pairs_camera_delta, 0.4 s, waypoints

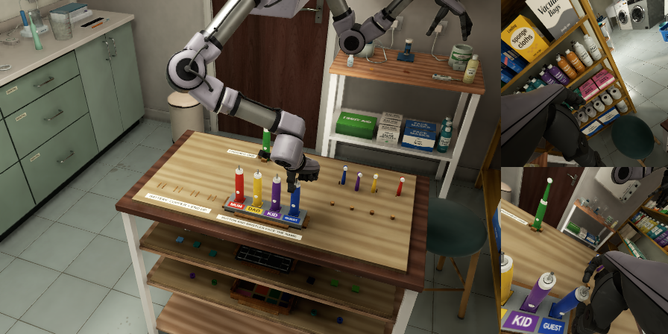R 145 55 1311, 2 79 62, 58 -51 64, 22, tips 15 20 108, 23 70 110, 5 44 67, -11 41 60, -27 39 54. L 682 -460 1500, 0 82 58, -94 -20 28, 96, tips 15 12 123, 26 -105 124, 5 -106 125, -16 -106 122, -40 -102 103. Base. Camera 953, 0 -82 -58

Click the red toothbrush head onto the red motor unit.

R: position x=-1 y=-23 z=-16 grip=-1 thumb thumb_x=+1 thumb_y=+1 thumb_z=+0 index index_x=+0 index_y=+1 index_z=+0 middle middle_x=+0 middle_y=+0 middle_z=+6 ring ring_x=+0 ring_y=-1 ring_z=+5 little little_x=+1 little_y=-1 little_z=+4 | base forward=+0 left=+0 turn_left=+0.0
